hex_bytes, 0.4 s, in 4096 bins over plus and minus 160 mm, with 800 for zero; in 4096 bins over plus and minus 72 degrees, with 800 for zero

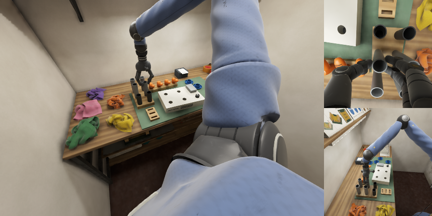R -134 462 766, 0 100 0, -92 0 -39, 29, tips 0 -25 176, 15 27 178, -15 25 178. Base. Head -46 44. Camera 629, 0 70 72, 100 0 0

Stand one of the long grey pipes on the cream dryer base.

86677C5B4800800800E918008197FF8007F17FD8007E37FE8008007FF800800
